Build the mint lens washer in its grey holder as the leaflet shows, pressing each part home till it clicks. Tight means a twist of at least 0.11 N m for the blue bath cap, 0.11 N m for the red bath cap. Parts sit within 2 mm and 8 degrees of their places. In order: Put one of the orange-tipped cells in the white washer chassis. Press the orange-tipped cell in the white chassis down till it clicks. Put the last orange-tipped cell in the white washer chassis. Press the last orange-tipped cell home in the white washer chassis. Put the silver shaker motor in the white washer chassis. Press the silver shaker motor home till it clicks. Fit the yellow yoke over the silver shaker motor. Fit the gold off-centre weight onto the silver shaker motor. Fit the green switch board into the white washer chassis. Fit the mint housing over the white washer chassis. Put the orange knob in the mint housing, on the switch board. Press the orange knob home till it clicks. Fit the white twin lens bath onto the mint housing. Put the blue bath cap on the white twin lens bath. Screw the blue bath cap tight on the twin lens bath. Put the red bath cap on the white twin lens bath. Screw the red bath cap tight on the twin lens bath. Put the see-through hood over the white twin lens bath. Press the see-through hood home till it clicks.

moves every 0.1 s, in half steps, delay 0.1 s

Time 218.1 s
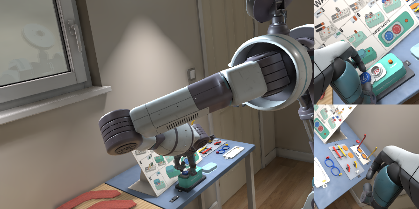C514 R607633679500600500404500527003t524542633i527575635m509554593e708630611 L505671566496600500564502424020t526470633i525414636m509446585e457574461

R477494501500494500500t500494500i499505500 L500478500
R453490504500488500500t500491500i499509500 L495458497500502500500e495470489
R421490508502480501500t500489502i498510500 L481442489500508500500e494450464
R395496509502474501500t500492500i499508500 L465432477498514499500m500500501e500436431
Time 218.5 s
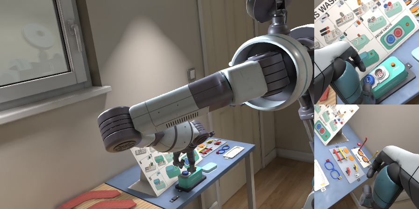C514 R601632680500600500402500522013t524535633i526582635m509554593e705629615 L504665565496600500563503423020t524470633i525414635m509446592e457572460

R379498508504472501500 L447422465500518497500e509426396
R375500507504470501500e402496563 L437414458500522497500e520420377
R374506504503470502500e393502554 L433414453499526494500e532428371
R375506507502468504500e388502548 L435412457501526496500e539438378
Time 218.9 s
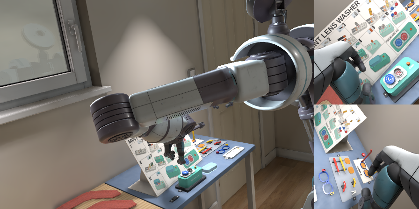C514 R576632681500600502400500501022t524529633i525588636m509554593e689627629 L494649558497600500552501415020t524470633i525414635m509446593e458557442

R376510506504468505500e386502540 L442422461500522497500
R377516501505466503500e388502531 L451438468500518497500
R377520501505468503500 L462462478500514497500
R375522500505470503500 L473484483500508497500
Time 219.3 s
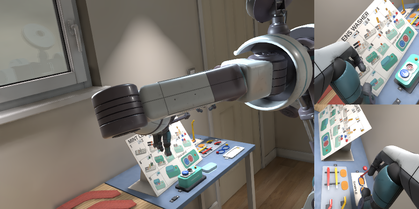C514 R550634682498600504403499477022t524529633i525588636m509554593e666627638 L483634551499600500538500408020t524470633i525414635m509446593e466547420

R375522500502474504500 L484498491498504499500
R374520499502474504500
R374518502502476504500
R374518502502478504500
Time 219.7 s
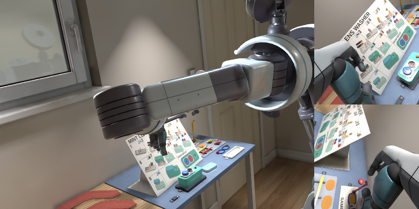C514 R524639682495600504409497459022t524529633i525588636m509554593e642625642 L480633549500600499536500407020t524470633i525414635m509446593e468547416

R381518502503480502500
R392520500503482502500
R418520501502486504500
R446520501502490504500
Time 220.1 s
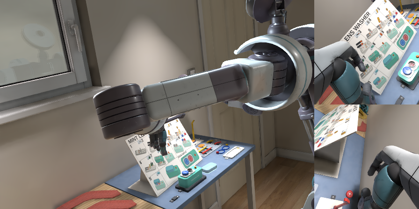C514 R500643682493600504416497446022t524529633i525588636m509554593e617618643 L480633549500600499536499407020t524470633i525414635m509446593e468547416

R476512503
R494504501 L503498500
hold
hold
